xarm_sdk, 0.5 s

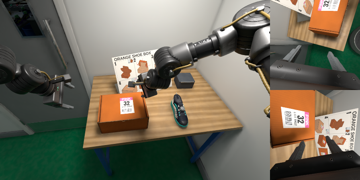R 612 -129 230, 61 16 -77, 75 19 63, 70. L 576 208 265, 41 -26 -87, -90 3 -44, 88. Base. Camera 132 -14 697, 71 -12 -70, -17 -99 0
right.set_servo_cartesian([611.7, -129.2, 230.0, 140.8, -0.1, 104.5])
right.set_gripper_position(540)
left.set_servo_cartesian([576.1, 207.6, 265.2, -153.3, -13.0, -98.5])
left.set_gripper_position(684)
base.move(0.0, 0.0, 0.0)

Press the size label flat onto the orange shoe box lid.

right.set_servo_cartesian([594.3, -172.7, 251.9, 143.9, 0.0, 105.1])
left.set_servo_cartesian([575.5, 207.6, 265.7, -153.2, -12.9, -98.5])
base.move(0.1, 0.0, 0.0)
